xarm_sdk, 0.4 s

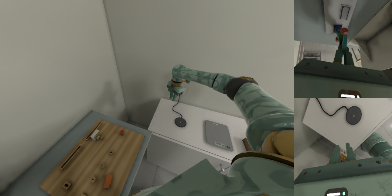R 509 -421 1050, 1 0 -100, -100 -9 -1, 20. L 174 657 1031, -56 -13 -82, -37 -84 39, 8. Base. Camera 104 -34 1527, 68 -31 -67, -41 -91 0
right.set_servo_cartesian([509.4, -421.4, 1049.9, -179.7, 0.2, -85.0])
right.set_gripper_position(155)
left.set_servo_cartesian([174.2, 656.6, 1031.4, 154.8, 25.1, -35.1])
left.set_gripper_position(64)
base.move(0.0, 0.0, 0.0)

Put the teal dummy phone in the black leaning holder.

right.set_servo_cartesian([509.2, -421.6, 1049.8, -179.7, 0.2, -85.0])
left.set_servo_cartesian([173.3, 658.4, 1034.1, 154.8, 25.1, -35.0])
left.set_gripper_position(0)
